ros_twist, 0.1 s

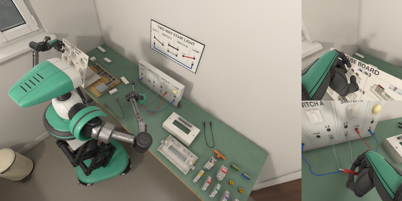R 465 -141 123, 13 51 -85, 78 -58 -23, 1, tips 18 34 106, 18 56 109, 6 45 62, -10 43 56, -22 42 51. L 292 525 345, 57 -25 -78, -56 -81 -16, 13, tips 17 -27 106, 17 -67 107, 7 -43 74, -10 -40 66, -22 -39 60. Base. Camera -54 -719 1146, 45 39 -80, 68 -73 2

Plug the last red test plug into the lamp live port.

right_twist: {linear: {x: 0.025, y: -0.076, z: 0.068}, angular: {x: 0.11, y: 0.18, z: -0.79}}
right_gripper: {position: 0.000}
right_thumb: {thumb_x: 0.009, thumb_y: 0.007, thumb_z: -0.002}
right_index: {index_x: 0.000, index_y: 0.000, index_z: 0.000}
right_middle: {middle_x: 0.000, middle_y: 0.000, middle_z: 0.000}
right_ring: {ring_x: 0.000, ring_y: 0.000, ring_z: 0.000}
right_little: {little_x: 0.000, little_y: 0.000, little_z: 0.000}
left_twist: {linear: {x: 0.000, y: 0.000, z: 0.000}, angular: {x: 0.00, y: 0.00, z: 0.00}}
left_gripper: {position: 0.013}
left_thumb: {thumb_x: 0.000, thumb_y: 0.000, thumb_z: 0.000}
left_index: {index_x: 0.000, index_y: 0.000, index_z: 0.000}
left_middle: {middle_x: 0.000, middle_y: 0.000, middle_z: 0.000}
left_ring: {ring_x: 0.000, ring_y: 0.000, ring_z: 0.000}
left_little: {little_x: 0.000, little_y: 0.000, little_z: 0.000}
cmd_vel: {linear: {x: 0.000, y: 0.000}, angular: {z: 0.00}}
